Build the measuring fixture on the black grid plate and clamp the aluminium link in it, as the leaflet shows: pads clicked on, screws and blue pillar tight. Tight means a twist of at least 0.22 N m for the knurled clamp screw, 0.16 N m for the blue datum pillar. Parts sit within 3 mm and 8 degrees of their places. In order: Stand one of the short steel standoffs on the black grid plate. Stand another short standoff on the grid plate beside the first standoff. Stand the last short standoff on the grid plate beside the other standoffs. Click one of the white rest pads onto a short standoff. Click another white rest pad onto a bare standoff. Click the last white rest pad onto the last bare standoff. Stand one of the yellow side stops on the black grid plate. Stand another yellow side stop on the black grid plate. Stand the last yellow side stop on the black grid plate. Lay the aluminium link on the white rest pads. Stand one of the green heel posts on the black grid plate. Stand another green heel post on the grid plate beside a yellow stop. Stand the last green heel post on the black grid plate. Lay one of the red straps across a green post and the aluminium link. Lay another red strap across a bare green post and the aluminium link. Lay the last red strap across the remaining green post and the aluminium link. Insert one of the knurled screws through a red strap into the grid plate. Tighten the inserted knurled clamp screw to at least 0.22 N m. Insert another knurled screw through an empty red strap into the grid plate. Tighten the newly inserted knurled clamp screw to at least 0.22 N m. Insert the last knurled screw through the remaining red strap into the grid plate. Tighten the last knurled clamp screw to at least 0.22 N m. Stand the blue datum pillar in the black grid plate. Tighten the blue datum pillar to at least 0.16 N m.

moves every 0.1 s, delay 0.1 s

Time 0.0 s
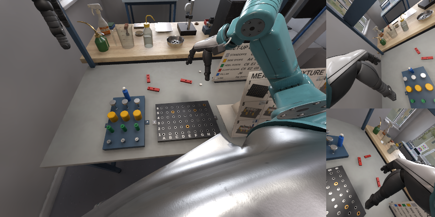C556 R535570345500600500452500587096t515488623i521606624m504606625e603566311 L445526319500600500548500412096t515512623i521394624m504394625e406515261 E472556

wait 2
R500501500 L500501500
Re501499497 Le499499499
Re501497495 Le499497498
Re502496493 Le498496498
Re502496492 Le498496498
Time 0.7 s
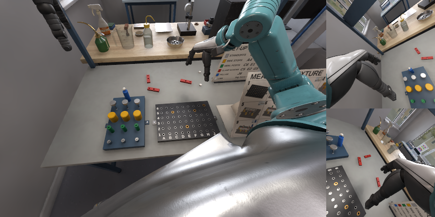C556 R535572346500600500452500587096t515488623i521606624m504606625e603567309 L445528320500600500548500412096t515512623i521394624m504394625e405516261 E472556

Re502495491 Le498495497
Re502493490 Le498495497
Re503492489 L500501500e498494497
R500501500e503492488 Le497493496
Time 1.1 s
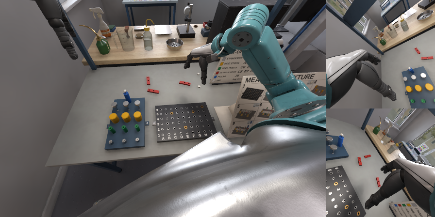C556 R534577347500600500452500587096t515488623i521606624m504606625e603570308 L444534321500600500548500413096t515512623i521394624m504394625e404520262 E472556

Re502491488 Le497492496
Re502490487 Le498492496
Re502489487 Le498491495
Re502488487 Le498491495
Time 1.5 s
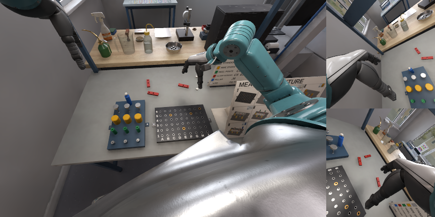C556 R533586350500600500452500587096t515488623i521606624m504606625e603574304 L443543323500600500548500413096t515512623i521394624m504394625e401525262 E472556

Re502488487 Le498491496
Re502488487 Le498491496
Re501487488 Le498491496
Re501487488 Le498491496
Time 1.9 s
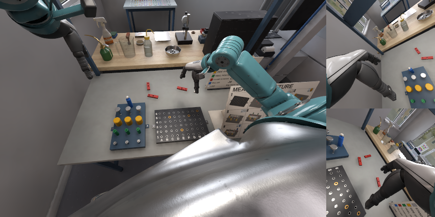C556 R532596351500600500452500587096t515488623i521606624m504606625e602578300 L442552325500600500548500412096t515512623i521394624m504394625e400530262 E472556

Re501487488 Le499490496
Re501486489 Le499490496
Re501486489 L500500500e499490496
Re500486489 Le499490496
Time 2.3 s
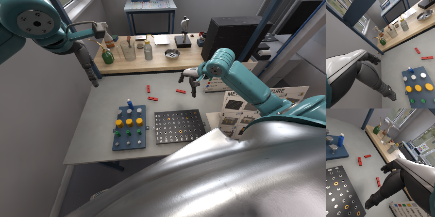C556 R531605353500600500452500587096t515488623i521606624m504606625e602581297 L441561326500600500548500412096t515512623i521394624m504394625e398535261 E472556

Re499486489 Le499490496
Re499485490 Le499490496
Re499487492 L500500500e499491496
R500499500e499490494 Le500493497
